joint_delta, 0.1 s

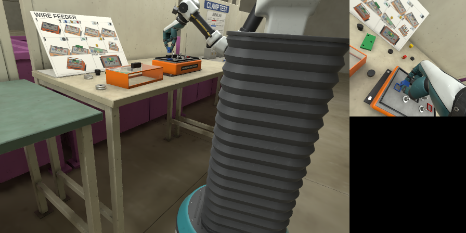R joints 14 2 118 -10 -96 15, 462 -270 987, 0 0 -100, 95 -32 0, 4, tips 15 33 124, 16 59 125, 7 45 63, -10 42 56, -22 42 51. Torso joints 417. Base. Camera 93 870 1089, 25 -89 -38, -96 -29 6

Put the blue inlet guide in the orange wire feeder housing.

R475502484499539511496t502513496i502487495m500500500r500500500l501499501 B500500500
